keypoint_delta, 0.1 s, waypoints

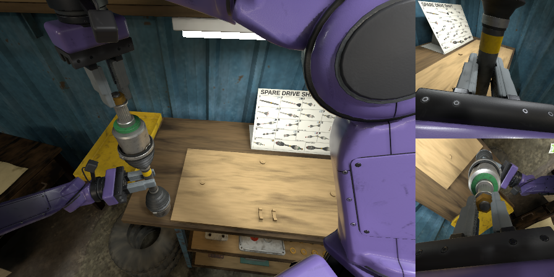R -170 187 300, -1 100 1, -65 0 -76, 23. L -169 474 305, 97 0 25, 25 2 -97, 25. Base. Head -23 45. Camera 715, 0 71 71, 100 0 0

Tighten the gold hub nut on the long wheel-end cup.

R502497497508501509491500489 L502495499497499509502499489 B500500500 E505500
